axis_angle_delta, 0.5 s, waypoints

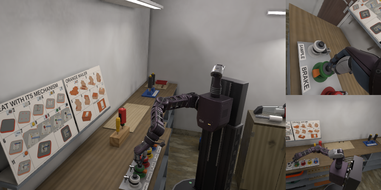R 666 -13 90, 2 0 -100, 97 -25 2, 0, tips 13 38 103, 21 42 105, 5 42 104, -8 34 49, -18 33 44. Base. Camera 1326 760 817, -61 -72 -32, -77 64 4

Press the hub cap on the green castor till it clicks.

position: -0.6 -1.6 1.9; rotation: -0.35 0.94 -0.04 0.9; gripper: 2.2; thumb: 0.0 -2.0 0.2; index: 0.0 1.7 0.0; middle: 0.0 1.8 0.2; ring: 0.0 0.0 0.4; little: 0.0 0.0 0.4
base: 0.0 0.0 0.0
